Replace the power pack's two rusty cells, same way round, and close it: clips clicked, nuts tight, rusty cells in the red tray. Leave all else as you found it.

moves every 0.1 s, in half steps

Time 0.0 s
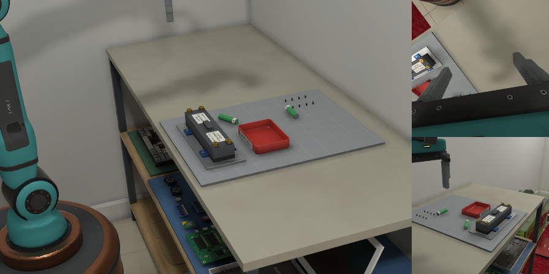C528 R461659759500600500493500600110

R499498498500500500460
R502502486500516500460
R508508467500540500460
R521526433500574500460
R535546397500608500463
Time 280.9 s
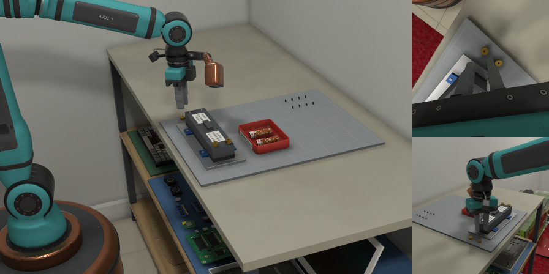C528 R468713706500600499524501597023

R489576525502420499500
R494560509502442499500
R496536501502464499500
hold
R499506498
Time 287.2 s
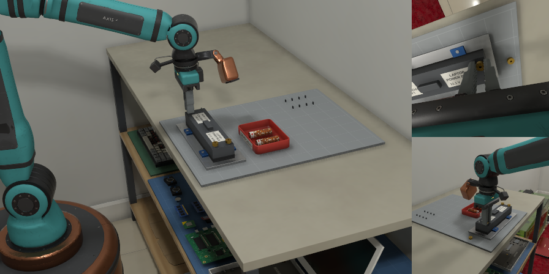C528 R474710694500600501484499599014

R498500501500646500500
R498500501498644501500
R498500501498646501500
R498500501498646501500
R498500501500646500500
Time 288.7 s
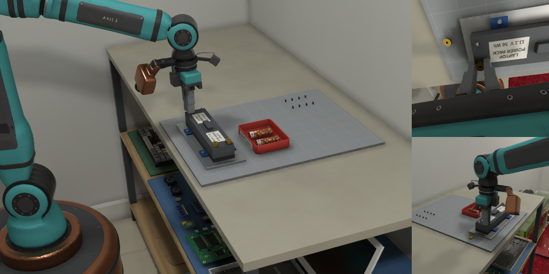C528 R474710694500600500536500407014

hold
hold
hold
hold
R500500500500454500510
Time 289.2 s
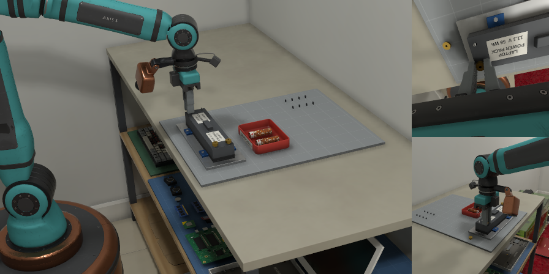C528 R474710694500600500531500405014

R500498500500408500508
R498498501500370500500
R497496500500358500500
R497496500500356500500
R497498500500354500500
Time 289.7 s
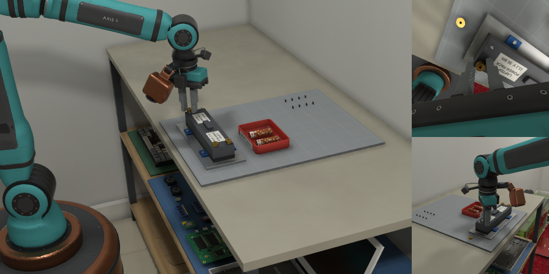C528 R474710694500600500593500463022

R497498500500354500500
R497498500500354500500
R497498500500356500500
R500498500502356499500
R500498500502356499500
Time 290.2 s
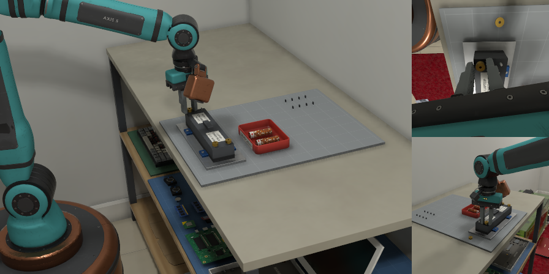C528 R474710694500600500586500551022

R500496500502354499500
R497496500499354498500
R497498500499354498500
R497498500500354500500
R497498500502354499500
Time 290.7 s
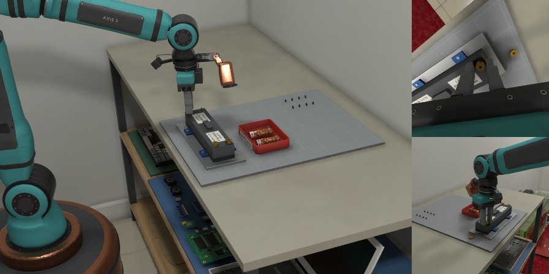C528 R474710694500600500492500600022

R500498500502354499500
R497498500502356499500
R498498501500356500500
R497498500500356500500
R500498500500354500500
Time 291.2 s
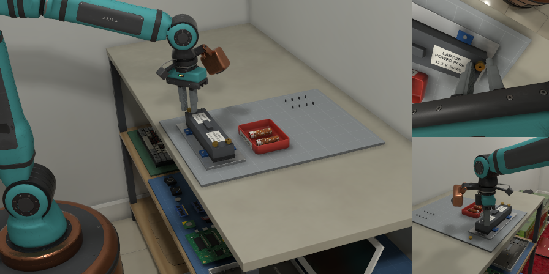C528 R474710694500600500416500555022

R499498498500354500500
R499498498500354500500
R497498500500356500500
R498498501501356502500
R498498501500356500500
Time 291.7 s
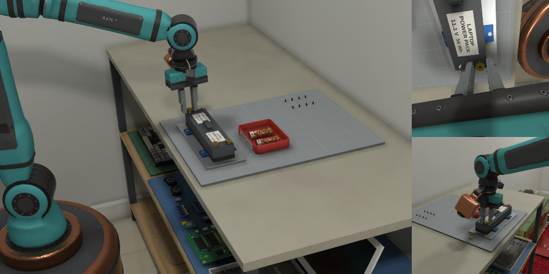C528 R474710694500600500414501449022

R500498500500354500500
R499498498500354500500
R497498500498396501478
R497498500498482501500
R498498501498566501500
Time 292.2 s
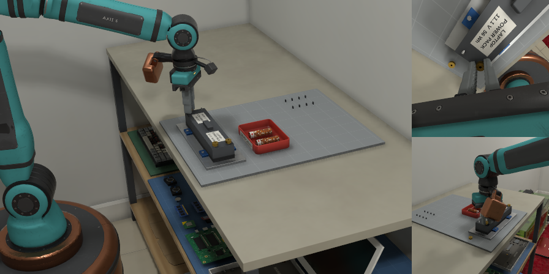C528 R474710694500600500464500407014

R498498501500622500500
R498498501500644500500
R498498501500648500500
R497498500500650500500
R497498500500648500500
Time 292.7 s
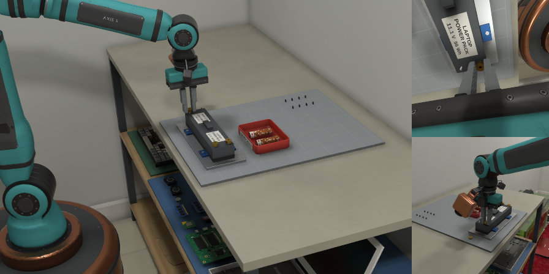C528 R474710694500600500402500478014

R498498501500650500500
R498498501500650500500
R498498501500650500500
R498498501500648500500
R498498501500648500500
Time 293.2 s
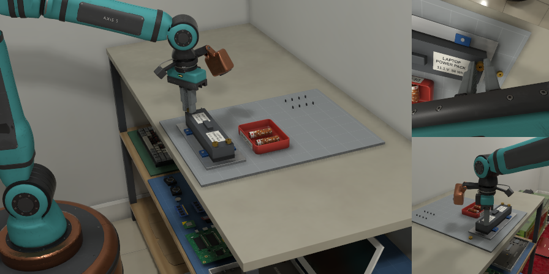C528 R474710694500600500432500573014

R498498501500648500500
R498498501500650500500
R498498501500650500500
R498498501500650500500
R500498500500650500500
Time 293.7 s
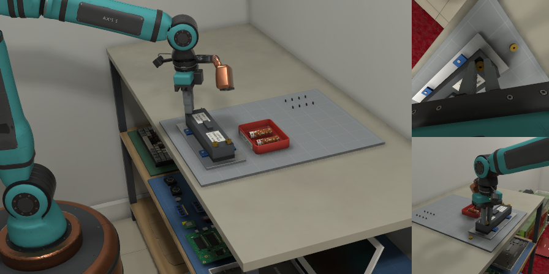C528 R474710694500600500529500596014

R500498500500648500500
R500498500500648500500
R498498501500648500500
R498498501500650500500
R497498500500650500500
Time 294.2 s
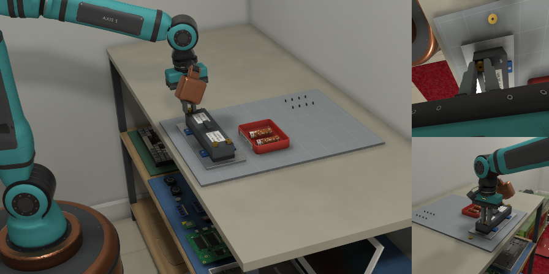C528 R474710694500600500597499524014

R497498500500650500500
R497498500500650500500
R497498500500650500500
R497498500501648502500
R497498500501648502500
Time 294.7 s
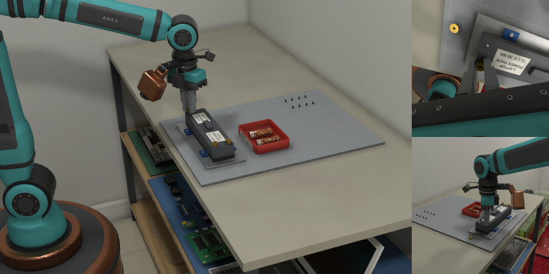C528 R474710694500600500569500428014

R497498500500628500500
R497498500500586500500
hold
hold
hold
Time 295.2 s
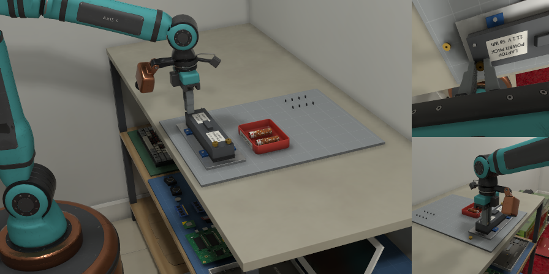C528 R474710694500600500528500404014

hold
R497498500500454500510
R497498500500408500508
R498498501500370500500
R500498500500358500500
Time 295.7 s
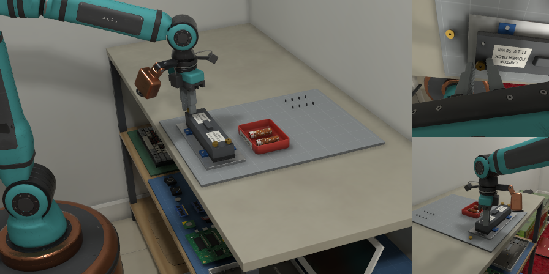C528 R474710694500600500569500428022

R500498500500356500500
R497498500500356500500
R497498500500356500500
R497498500500354500500
R498498501500354500500
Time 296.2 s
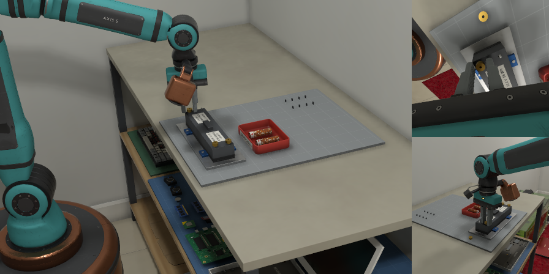C528 R474710694500600500598500520022

R498498501500354500500
R498496501500354497500
R497496500500356497500
R499496498502356499500
R499498498500356500500
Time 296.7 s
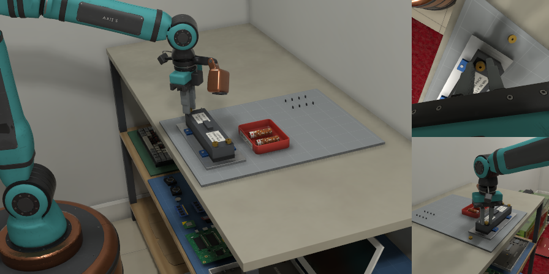C528 R474710694500600500535500594022

R500500500500354500500
R498498501500354500500
R497498500502354499500
R497498500502354499500
R497498500502354499500
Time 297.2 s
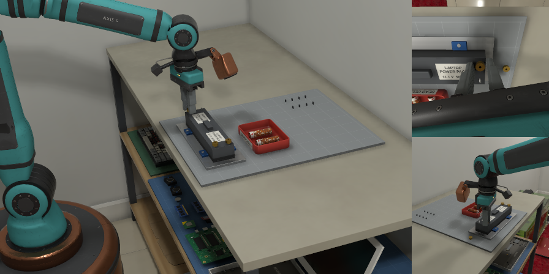C528 R474710694500600500439500579022

R497498500500356500500
R500498500500356500500
R500498500500356500500
R500498500500354500500
R497498500500354500500
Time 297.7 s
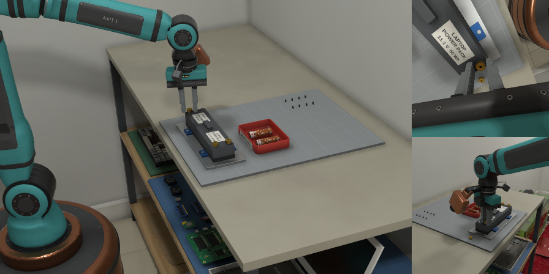C528 R474710694501600500401501490022

R497498500500354500500
R497498500500354500500
R499498498500356500500
R499498498498356501500
R500498500498396501478
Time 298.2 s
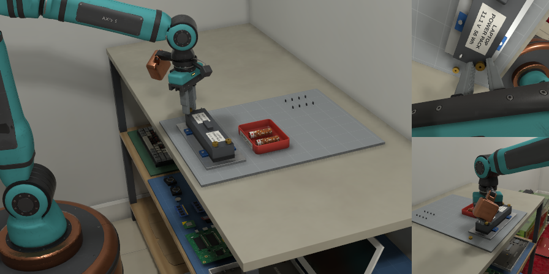C528 R474710694501600500455500411020

R498498501498480501500
R498498501501564502500
R498498501500618500500
R498498501500640500500
R498498501500644500500
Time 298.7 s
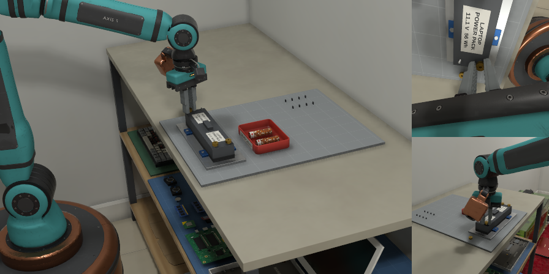C528 R474710694500600500425500434014

R498498501500646500500
R498498501500646500500
R498498501500646500500
R498498501500644500500
R498498501499644498500
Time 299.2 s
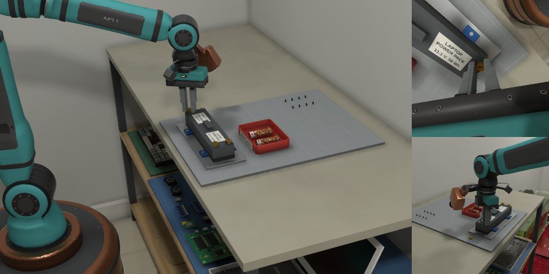C528 R474710694500600500407500538014

R498498501499646498500
R498498501499646498500
R498498501499646498500
R498498501499646498500
R498498501499646498500
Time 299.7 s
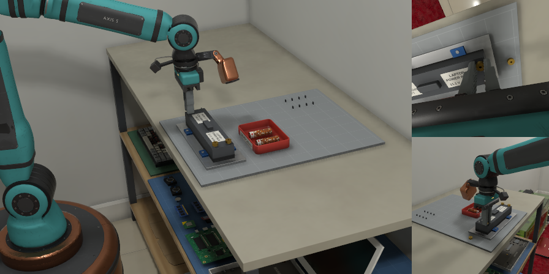C528 R474710694500600500484500599014

R498498501499646498500
R498498501500644500500
R498498501500644500500
R498498501500644500500
R498498501500646500500
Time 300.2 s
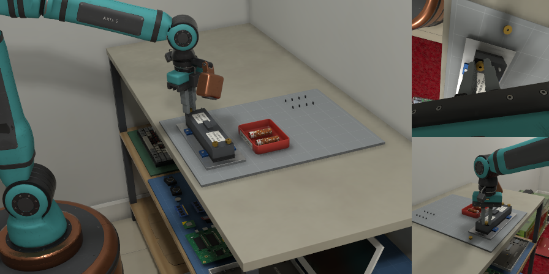C528 R474710694500600500575500566014

R498498501500646500500
R498498501500646500500
R498498501500646500500
R498498501500646500500
R498498501501646502500
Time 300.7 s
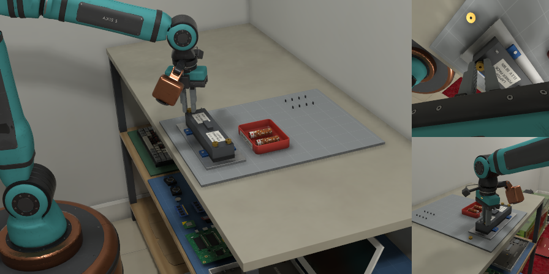C528 R474710694501600500596499471014

R498498501501644502500
R498498501501644502500
R498498501501642502500
R498498501500610500500
R498498501500566500500
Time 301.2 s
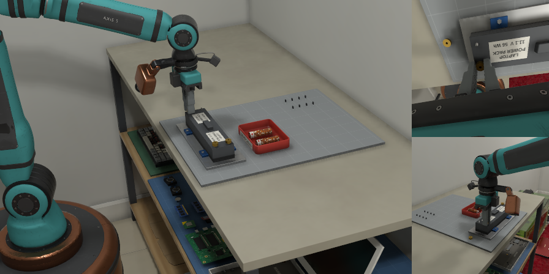C528 R474710694500600500534500406014

hold
hold
hold
hold
R497498500503454500510
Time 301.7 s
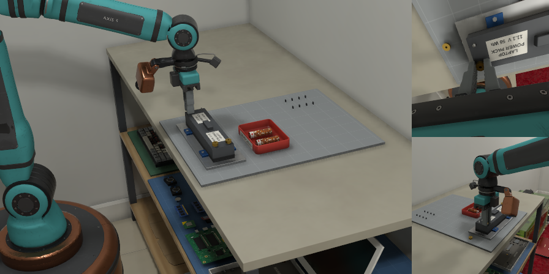C528 R474710694500600499528499404014

R497498500503410500508
R497498500502372499500
R497498500500358500500
R498498501499356498500
R500498500500354500500
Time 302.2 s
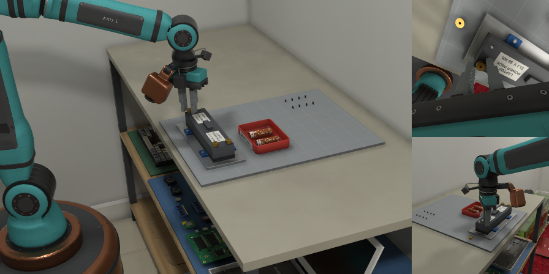C528 R474710694500600500592500460022

R500498500500354500500
R499498498500354500500
R497498500499354498500
R497498500500356497500
R497496500502356499500
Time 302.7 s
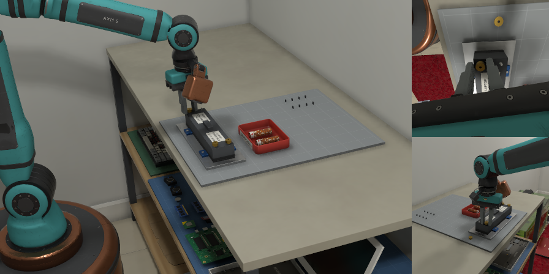C528 R474710694500600500582500557022

R497498500500356500500
R498498501500354500500
R498498501499354498500
R498498501502354499500
R497498500502354499500
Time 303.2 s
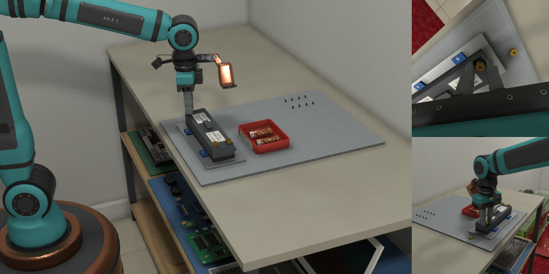C528 R474710694500600500495500600022

R499498498502356499500
R499498498500356500500
R499498498500356500500
R498498501500354500500
R498498501500354500500
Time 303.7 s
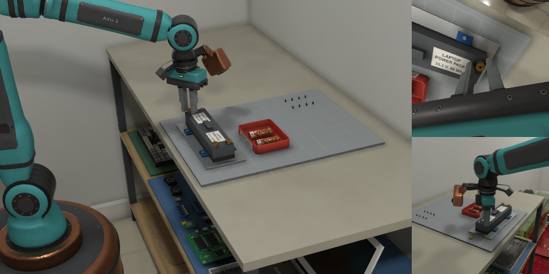C528 R474710694500600500413500549022

R498498501500354500500
R497498500500354500500
R499498498501356502500
R499498498501356502500
R499498498501356502500
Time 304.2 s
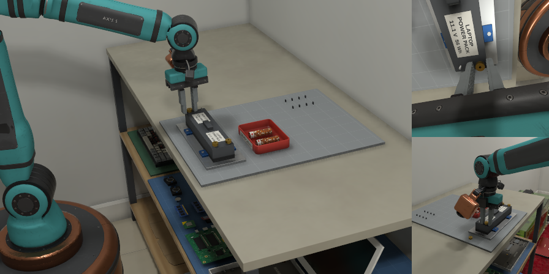C528 R474710694500600500412500452022

R498498501500354500500
R498496501500354500500
R498498501500394500478
R499498498500480500500
R499498498500564500500
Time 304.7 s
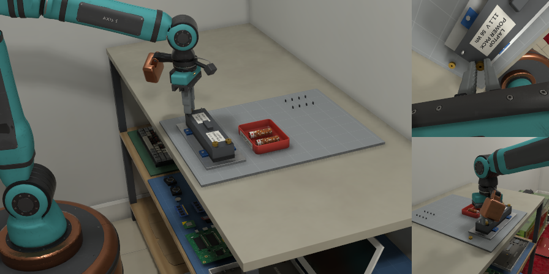C528 R474710694500600500461500408014

R497498500500620500500
R497498500500640500500
R497498500500644500500
R497498500500646500500
R497498500500646500500
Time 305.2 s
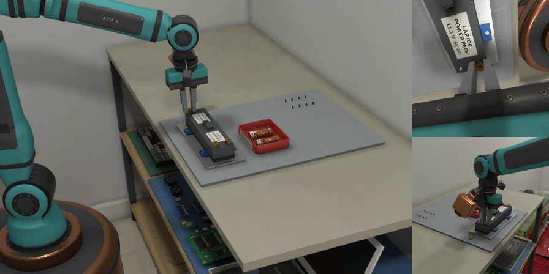C528 R474710694500600500402500479014

R497498500500646500500
R497498500500644500500
R497498500500644500500
R497498500500644500500
R497498500500646500500
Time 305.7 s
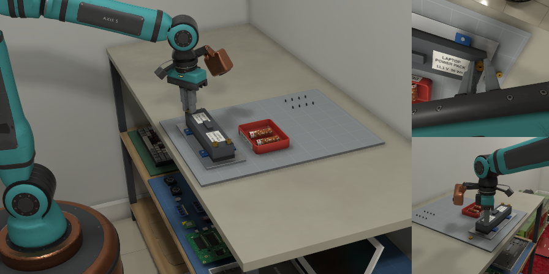C528 R474710694500600501430500571014

R497498500500646500500
R497498500500646500500
R497498500498646501500
R497498500498646501500
R497498500498644501500
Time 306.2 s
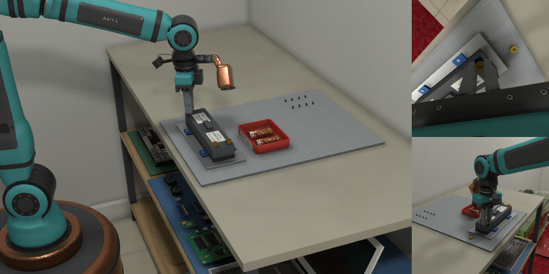C528 R474710694500600501514499599014

R497498500500644500500
R497498500500644500500
R497498500500646500500
R497498500498646501500
R497498500498646501500
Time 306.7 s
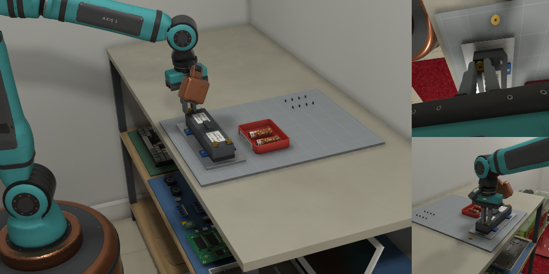C528 R474710694501600500591499541014

R497498500501646502500
R497498500501646502500
R497498500501644502500
R498498501501644502500
R498498501501644502500
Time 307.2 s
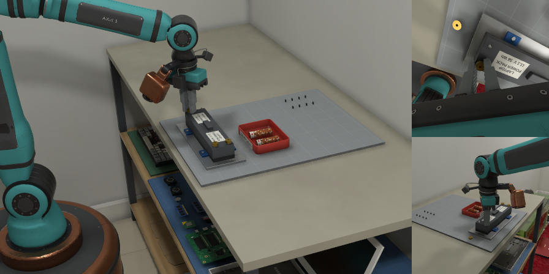C528 R474710694501600500577500436014

R498498501501642502500
R498498501501610502500
R497498500500566500500
hold
hold
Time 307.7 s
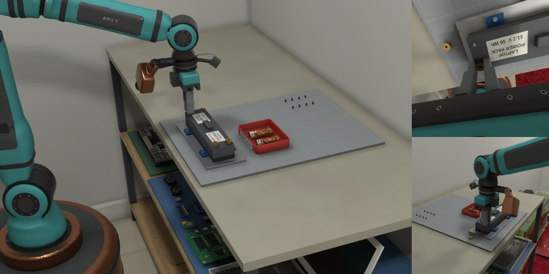C528 R474710694500600500529500404014

hold
hold
R497498500500454500510
R497498500500408500508
R498498501500370500500
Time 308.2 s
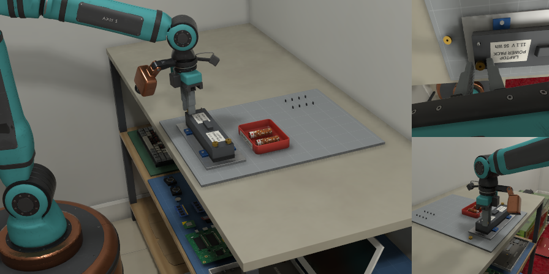C528 R474710694500600500554500416022

R500498500500358500500
R500498500500354500500
R499498498500352500500
R497498500500352500500
R497498500499352498500
